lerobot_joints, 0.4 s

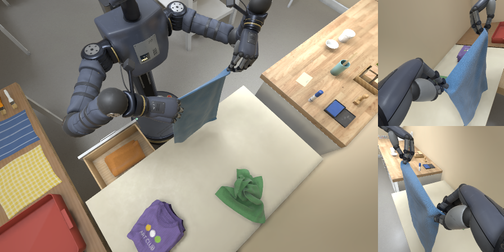R joints 91 42 -45 90 105 -85 22, 521 -128 1289, -18 44 -88, 77 62 15, 0, tips 14 39 125, 21 53 126, 4 50 127, -12 47 122, -28 49 110. L joints 82 31 -24 93 85 -101 21, 526 137 1294, -5 -37 -93, -77 61 -20, 0, tips 13 -51 122, 22 -51 126, 3 -46 123, -13 -47 122, -28 -49 110. Torso joints 700. Base. Camera 780 -290 1839, -29 26 -92, 63 77 2
{"right_j1.pos": 90.9, "right_j2.pos": 42.2, "right_j3.pos": -45.3, "right_j4.pos": 89.6, "right_j5.pos": 105.1, "right_j6.pos": -84.7, "right_j7.pos": 21.5, "right_grip.pos": 0, "right_thumb_x.pos": 14.4, "right_thumb_y.pos": 39.0, "right_thumb_z.pos": 125.2, "right_index_x.pos": 21.2, "right_index_y.pos": 53.1, "right_index_z.pos": 126.1, "right_middle_x.pos": 3.8, "right_middle_y.pos": 49.7, "right_middle_z.pos": 127.2, "right_ring_x.pos": -12.4, "right_ring_y.pos": 47.1, "right_ring_z.pos": 121.8, "right_little_x.pos": -27.5, "right_little_y.pos": 48.8, "right_little_z.pos": 109.7, "left_j1.pos": 81.9, "left_j2.pos": 31.0, "left_j3.pos": -23.7, "left_j4.pos": 93.0, "left_j5.pos": 84.9, "left_j6.pos": -100.6, "left_j7.pos": 21.2, "left_grip.pos": 0, "left_thumb_x.pos": 12.9, "left_thumb_y.pos": -51.0, "left_thumb_z.pos": 121.8, "left_index_x.pos": 22.3, "left_index_y.pos": -50.7, "left_index_z.pos": 125.7, "left_middle_x.pos": 2.6, "left_middle_y.pos": -46.2, "left_middle_z.pos": 123.4, "left_ring_x.pos": -12.7, "left_ring_y.pos": -46.8, "left_ring_z.pos": 121.9, "left_little_x.pos": -27.6, "left_little_y.pos": -48.5, "left_little_z.pos": 109.5, "t1.pos": 700.4, "forward.pos": 0.0, "left.pos": 0.0, "turn_left.pos": 0.0}

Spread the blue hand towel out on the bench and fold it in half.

{"right_j1.pos": 89.6, "right_j2.pos": 47.4, "right_j3.pos": -43.7, "right_j4.pos": 101.8, "right_j5.pos": 108.3, "right_j6.pos": -85.6, "right_j7.pos": 27.7, "right_grip.pos": 0, "right_thumb_x.pos": 19.6, "right_thumb_y.pos": 78.4, "right_thumb_z.pos": 104.6, "right_index_x.pos": 19.0, "right_index_y.pos": 31.2, "right_index_z.pos": 116.2, "right_middle_x.pos": 5.0, "right_middle_y.pos": 37.0, "right_middle_z.pos": 120.1, "right_ring_x.pos": -12.4, "right_ring_y.pos": 47.6, "right_ring_z.pos": 121.7, "right_little_x.pos": -27.5, "right_little_y.pos": 49.6, "right_little_z.pos": 109.6, "left_j1.pos": 81.0, "left_j2.pos": 38.3, "left_j3.pos": -26.3, "left_j4.pos": 101.4, "left_j5.pos": 97.9, "left_j6.pos": -98.8, "left_j7.pos": 28.9, "left_grip.pos": 0, "left_thumb_x.pos": 19.6, "left_thumb_y.pos": -78.4, "left_thumb_z.pos": 105.3, "left_index_x.pos": 18.8, "left_index_y.pos": -30.0, "left_index_z.pos": 115.3, "left_middle_x.pos": 4.9, "left_middle_y.pos": -39.0, "left_middle_z.pos": 119.2, "left_ring_x.pos": -12.7, "left_ring_y.pos": -47.1, "left_ring_z.pos": 121.9, "left_little_x.pos": -27.6, "left_little_y.pos": -48.5, "left_little_z.pos": 109.5, "t1.pos": 701.6, "forward.pos": 0.0, "left.pos": 0.0, "turn_left.pos": 0.0}
